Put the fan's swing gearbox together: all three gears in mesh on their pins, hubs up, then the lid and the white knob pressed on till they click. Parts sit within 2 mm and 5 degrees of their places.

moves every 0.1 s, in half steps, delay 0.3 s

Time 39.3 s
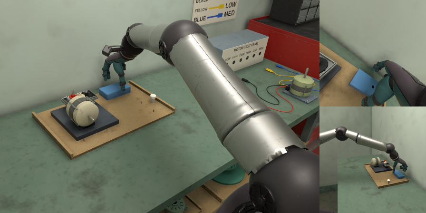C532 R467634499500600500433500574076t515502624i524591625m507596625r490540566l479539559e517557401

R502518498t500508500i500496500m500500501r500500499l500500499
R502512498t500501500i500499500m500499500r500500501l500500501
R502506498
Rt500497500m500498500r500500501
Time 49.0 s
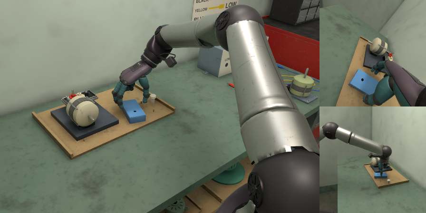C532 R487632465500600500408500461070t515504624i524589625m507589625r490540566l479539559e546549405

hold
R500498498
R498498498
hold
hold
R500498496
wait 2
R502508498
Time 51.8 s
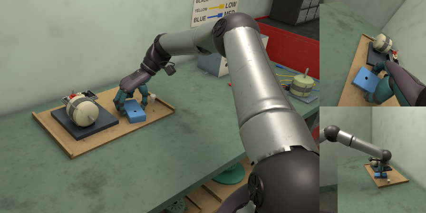C532 R486639465500600500408500460053t515511624i524579625m506579625r490540566l479539559e545553407

R498488496t502530495i499487498m499489497r500500497l500500497
R496470496502504500500t502530494i499486498m499487496
R482444497502516500500t502530493i499483497m499485496r500500497l501500498
R462420498500532500500r500500497l501501498
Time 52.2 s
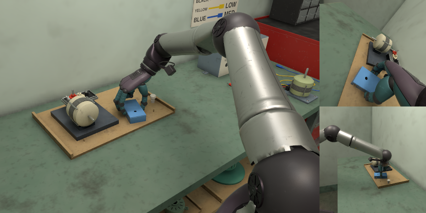C532 R486639465500600500408500460050t515513624i524578625m506578625r490540564l479539558e545553407

R440406497500550500500l501501498
R420402496500566500500r500500497l500500498
R408408494500578500500
R400416495502584502500r500501497l500500498
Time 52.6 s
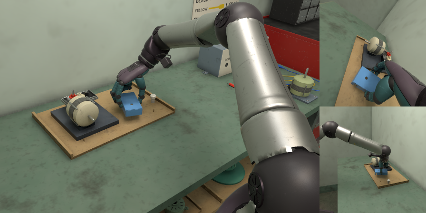C532 R481628465500600500404500474049t515514624i524578625m506578625r490540561l479540555e544544403

R396428495502588502500
R394438497502590500500
R394456497500592500500r500501498l500501499
R392474497502590500500
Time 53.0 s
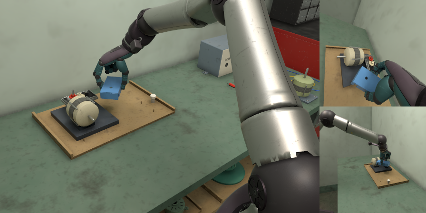C532 R465615465500600500402501519049t515514624i524578625m506578625r490541558l479540553e537529394

R406498496502578502500
R430520497504558502500m500485496r499502499l500501499
R458532498504536500500
R482526499502518500500
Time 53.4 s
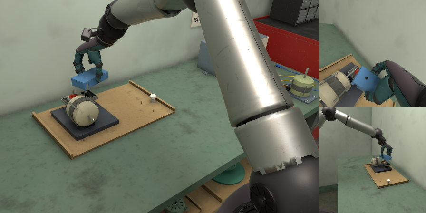C532 R448610464500600499423501564049t515514624i524578625m506578625r490542556l478541552e517524382

R494512498
hold
hold
hold
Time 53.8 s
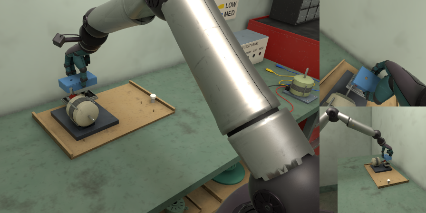C532 R443614464500600500434500575049t515514624i524578625m507578625r490543556l478542551e509526378

hold
hold
R504498500
hold
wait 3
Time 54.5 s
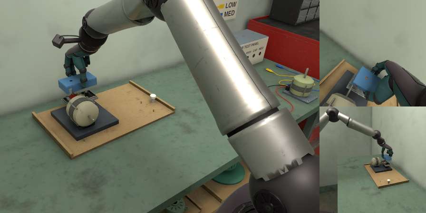C532 R443614464500600500434500575049t515514624i524578625m507578625r490543556l478542551e509526378

R502504498
R502508498
R502520498
R502530498
R502538498
R502540498
